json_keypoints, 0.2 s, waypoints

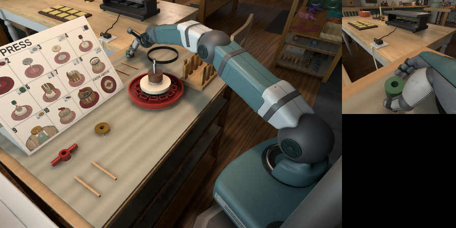R 913 65 30, 40 50 -77, 78 -62 0, 54, tips 15 13 124, 24 82 125, 7 82 125. Base. Camera -62 453 572, 61 -40 -68, -54 -84 0
{"arm": {"points": [865.4, 5.0, 122.0, 884.1, 88.4, 29.9, 942.2, 42.2, 29.8], "thumb": [15.3, 12.7, 124.4], "index": [23.9, 82.2, 125.4], "middle": [6.7, 81.8, 125.1]}, "base": [0.0, 0.0, 0.000]}

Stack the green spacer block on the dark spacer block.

{"arm": {"points": [865.4, 4.9, 122.9, 884.1, 88.5, 31.1, 942.4, 42.6, 31.1], "thumb": [15.4, 14.4, 124.4], "index": [23.6, 79.8, 125.1], "middle": [6.7, 79.9, 125.0]}}
